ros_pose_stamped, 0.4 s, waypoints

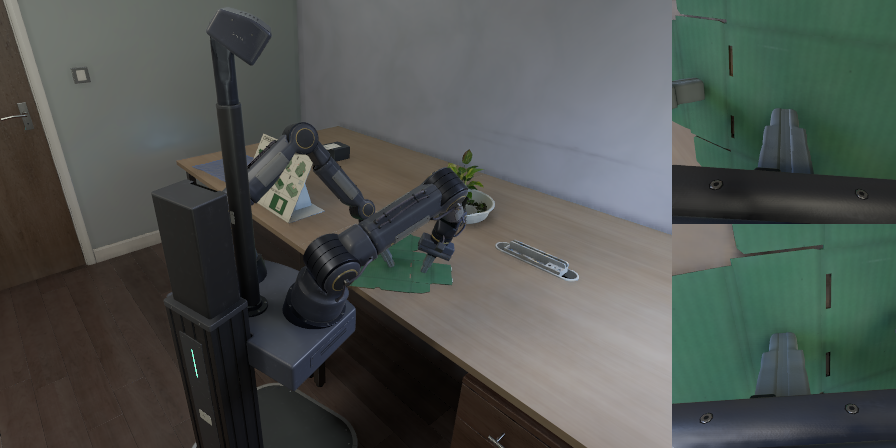R 550 -238 15, -13 28 -95, -39 86 31, 0. L 500 -133 25, 19 -43 -88, -37 80 -47, 0. Base. Camera -651 -725 848, 72 52 -46, 58 -81 0
right_pose: {position: {x: 0.5495, y: -0.2379, z: 0.0153}, orientation: {x: 0.210, y: -0.965, z: -0.154, w: 0.032}}
right_gripper: {position: 0.0000}
left_pose: {position: {x: 0.4997, y: -0.1329, z: 0.0248}, orientation: {x: -0.208, y: 0.948, z: -0.238, w: 0.050}}
left_gripper: {position: 0.0000}
base: {forward: 0.0000, left: 0.0000, turn_left: 0.000}

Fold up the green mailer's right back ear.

right_pose: {position: {x: 0.5484, y: -0.2371, z: 0.0075}, orientation: {x: 0.210, y: -0.965, z: -0.154, w: 0.033}}
left_pose: {position: {x: 0.4990, y: -0.1326, z: 0.0106}, orientation: {x: -0.207, y: 0.948, z: -0.238, w: 0.050}}
base: {forward: 0.0000, left: -0.0001, turn_left: -0.001}
